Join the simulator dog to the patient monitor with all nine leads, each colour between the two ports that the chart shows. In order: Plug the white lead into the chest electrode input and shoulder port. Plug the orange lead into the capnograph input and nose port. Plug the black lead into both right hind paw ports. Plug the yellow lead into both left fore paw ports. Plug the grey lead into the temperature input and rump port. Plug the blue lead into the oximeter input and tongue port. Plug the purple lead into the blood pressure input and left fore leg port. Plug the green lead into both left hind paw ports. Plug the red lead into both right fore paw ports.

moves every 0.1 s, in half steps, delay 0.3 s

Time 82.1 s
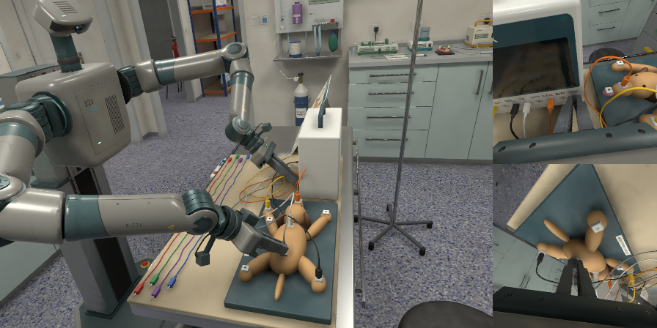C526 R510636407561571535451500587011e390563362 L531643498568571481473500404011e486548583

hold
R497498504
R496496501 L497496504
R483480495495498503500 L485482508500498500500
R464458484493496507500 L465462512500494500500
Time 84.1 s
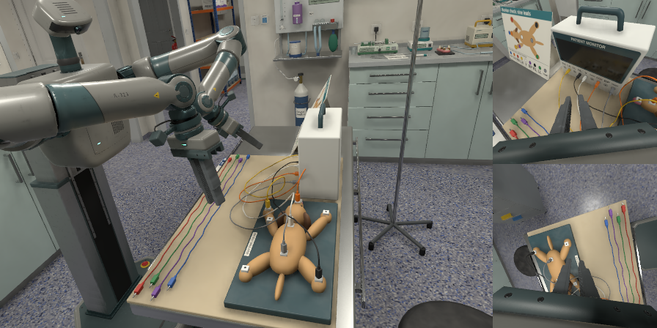C526 R472603416517598493424517563018e392528368 L501618527564571531544499410018e483533578

R411550546465484529500 L453518598500456500500e496492522
R426574518465482529500 L457524596500454500500e498498526
R443590490467482529500 L462534591502454502500
R460600471467484529500 L470550584502456502500
R470602460467484529500 L479564576502456502500
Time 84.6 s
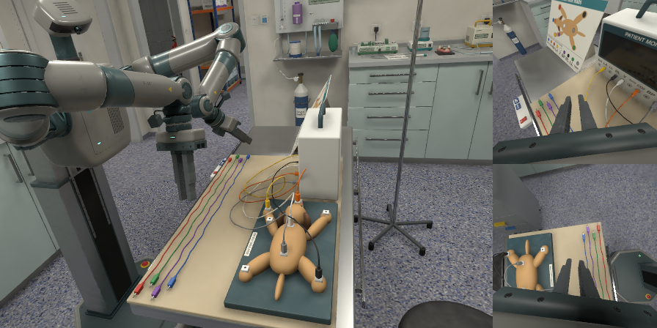C526 R452610429498594467414515548018e408520381 L490621549550571550571499430018e482530582

R475602457467484529500e576572555 L487578567500456500500
R477600458467484527500 L495582556500458500500
R480588462472486522500 L499576544500466500500
R483572467479488517500 L500564535500474500500
R488550476 L499542520
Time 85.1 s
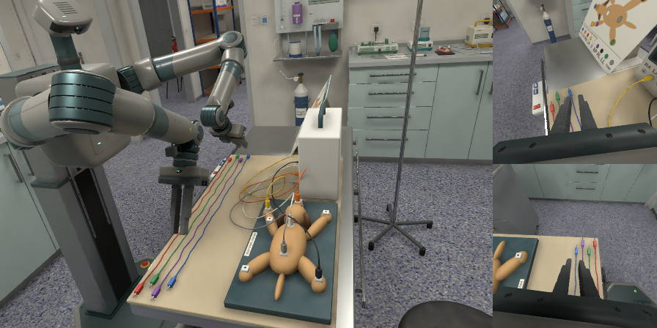C526 R444633421484580443406505534018e425531393 L485635566529571564591500459018e483539590

R490530486495496503500 L498526512
R495514493
hold
hold
hold
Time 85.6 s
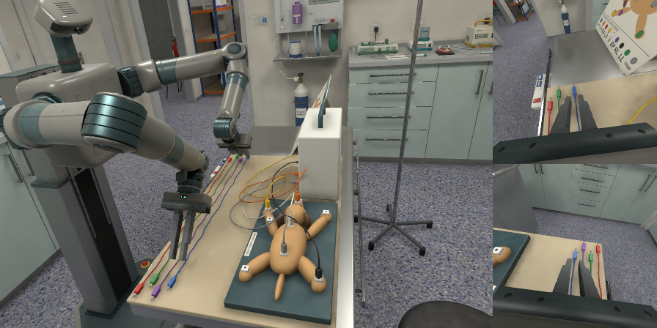C526 R441646415481571432404500527018e433544399 L486647572519571568596500473018e484549594

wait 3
R498498498 L498498498
hold
hold
R498500500
hold
hold
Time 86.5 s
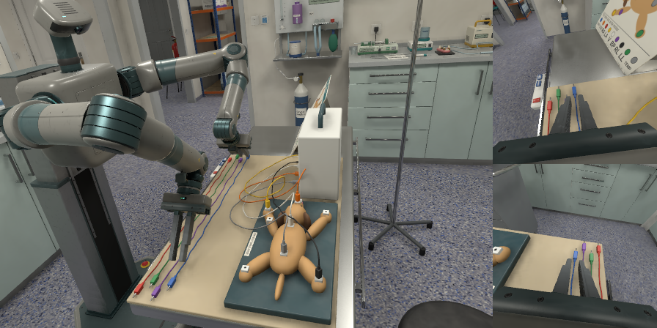C526 R441647415481571432404500527018e433544399 L486647572519571568596500472018e484549594

R488514465 L508512536
R478528436500502500500e466526450 L519528568e489508553
R476536435e461546445 L517536568
R486534461e474542461 L511532540
R494522485e491530484 L504522515
hold
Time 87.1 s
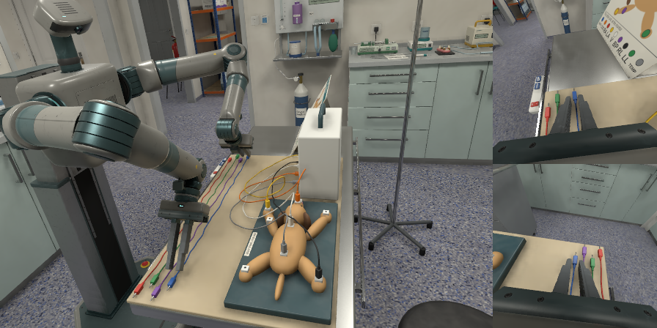C526 R440649410481571432404500527018e431546395 L487649577519571568596500472018e484550599

R496502499
hold
hold
R498498500498500500482 L498498500500500500482
L498498500
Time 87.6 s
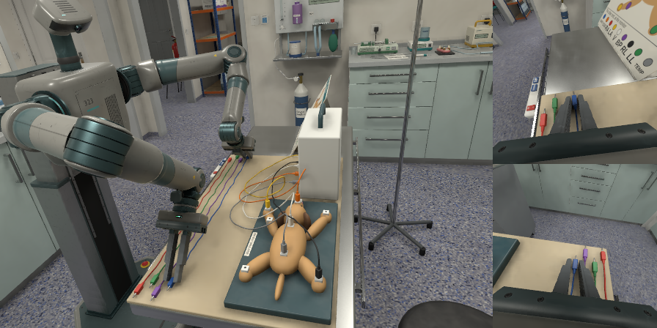C526 R438654405480571432404500528018e427552390 L489654582519571568596500472018e483552602

hold
hold
hold
hold
R506472503503502496500 L501482494
R511444506505504493500 L506464489500502498500
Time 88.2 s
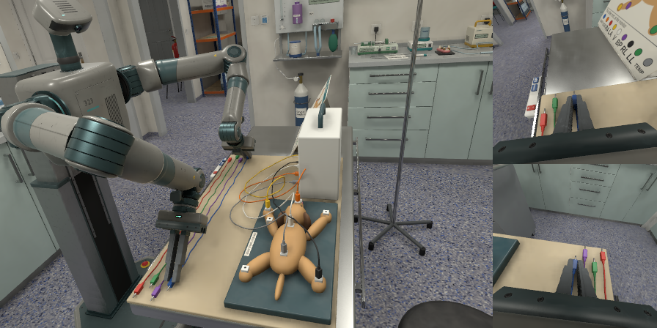C526 R438654405480570432404500528011e427552390 L489654582519571568596500472011e483552602

R519412507509512485500 L511446484500512498500
R521394510512520476500 L511436482500524500500
R525382510515524470500 L514432480500532500500
R527378511518526468500e435418465 L514432480500534500500
R530378513518526468500e434424469 L514434476500534500500
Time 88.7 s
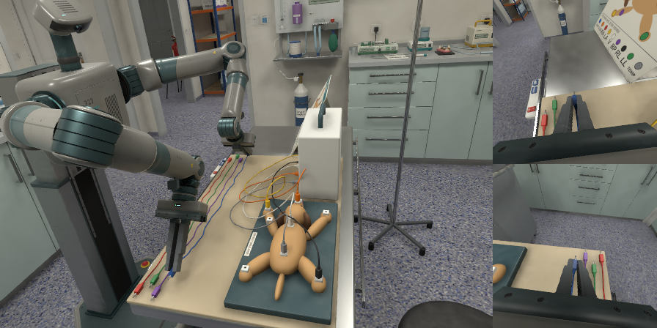C526 R440646406481573434405503530011e425546388 L490649581521571567595500470011e483549602

R533382518518528468500e441430478 L517436472502536500500
R546392530518528468500e459442491 L518440467502536500500
R557406544518526468500e481452505 L521446459500536498500
R573432561518526468500e509470520 L522456451500534498500
R583456573518526467500e527480531 L525466445500534500500
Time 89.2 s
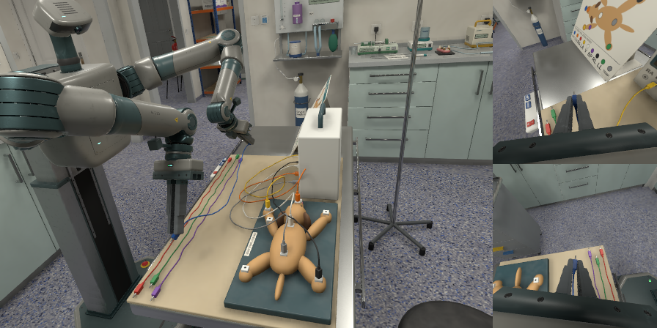C526 R448617409490586450417521552011e410528379 L494633575539571559583500444011e480537604

R588478580518526467500 L526478442500534500500
R589490584518526467500 L527488438500536500500
R589498586518526467500 L525498435498536500500
R589498586518526467500 L523504435500536500500
R589500586518526465500e548510543 L523508435498536500500e507514485
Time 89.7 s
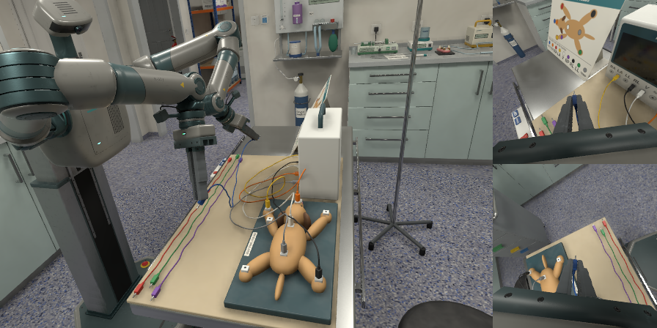C526 R465605424503593463437531571011e411520384 L500625563554570546565500424011e479529600

R589500586518524465500e547510545 L523508435500536500500e507526493
R591498586518524465500e547512548 L525508435498536500500e508530499
R589498588518524467500e549516549 L525508435498534500500e508534503
R589500588518526467500e548520553 L525510435498536500500e509538510
R591500586518526465500e548522555 L525510435498536500500e507532507
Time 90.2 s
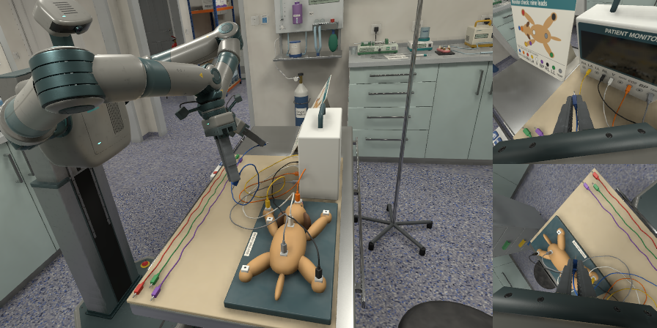C526 R483605441518594472459533585011e422521393 L505626550563571531544501410011e480530596

R591502586518526465500e547524557 L529512438500536498500e505524505
R589504584518524465500e549528561 L533512439500536498500e505528509
R586518581518524465500e549538561 L536516443500536500500e503538521
R581538575518526465500e547554557 L541518450498536500500
R566568556518526465500e542572542 L547522459498536500500
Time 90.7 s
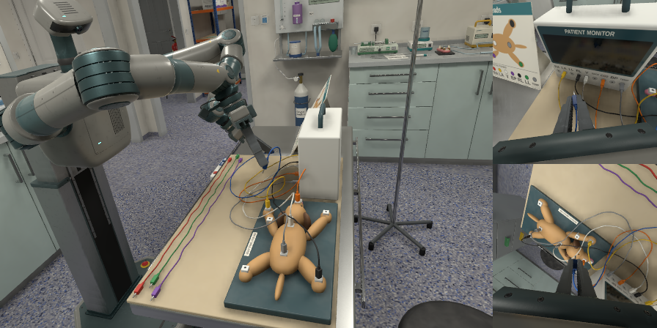C526 R506605463539590480488526596011e432525406 L513629534570571511515500401011e482537597

R547594534518526465500e534586526 L554524469498536500500
R533612512518524465500 L553530476498536500500e492542545
R527616498518524467500 L549536484498534500500e492554549
R528600493515520472500 L538538492498526500500e494550535
R528574491510514479500 L525532496498516498500e499530520
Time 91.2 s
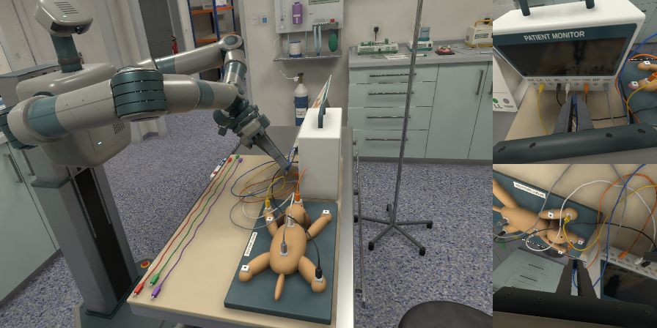C526 R522618476557580481514513598011e442536418 L524634524570571491488500401011e482542601

R522544490506508489500 L512522498e501522504
R513524492 L504514499500502500500e502516498
R507510495 L502506498
hold
hold
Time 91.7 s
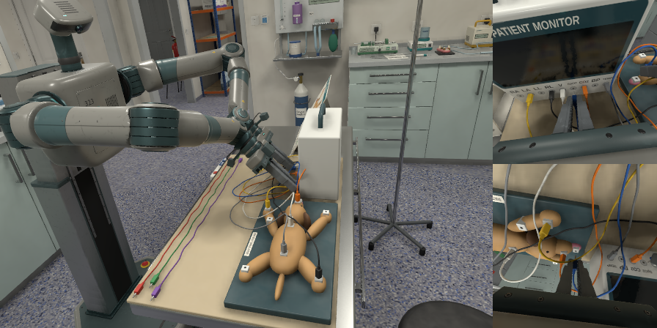C526 R528636475567571481527500596011e445554419 L531642522568570481473500404011e481550608

hold
hold
hold
R496498497
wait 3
R496506497 L505498497
R496512497 L513498496
R498518498 L517500495
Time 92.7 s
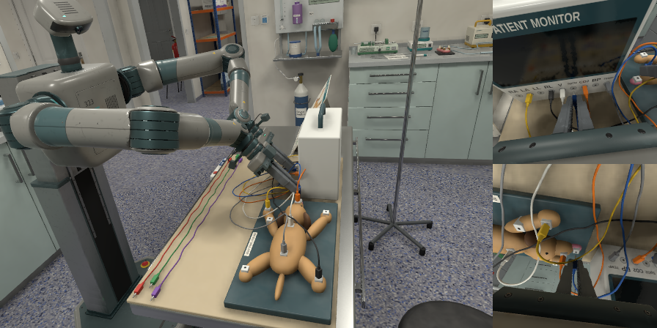C526 R529637474567571481527500596011e445556419 L531643522568571481473500404011e481551608

R498518500 L517498495
R498516500 L515498494
R496514499 L513496494
hold
R496510499500500500500
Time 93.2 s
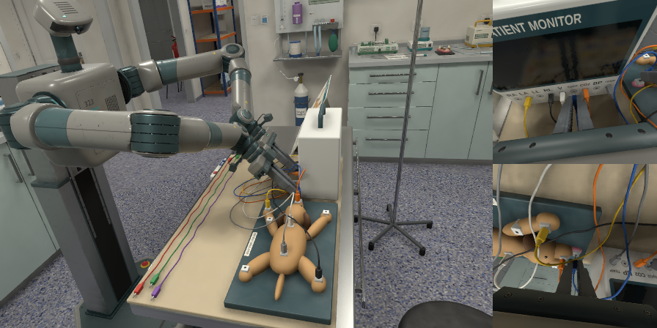C526 R529640474567572481528500596011e445558419 L534643522568571481473500404011e481551607

hold
hold
hold
R496510497 L511496494
R496518497 L518496491
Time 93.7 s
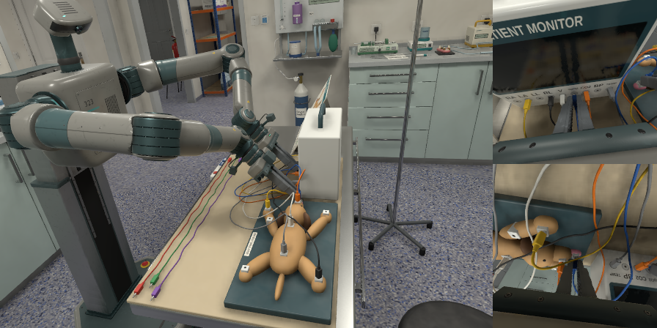C526 R529642474568571480528500596011e445560419 L536643521568571481473500404011e481551607

R496526497 L522496492
R496530497 L524496492
R496530499 L522496492
R496520499
R496510499 L509496495
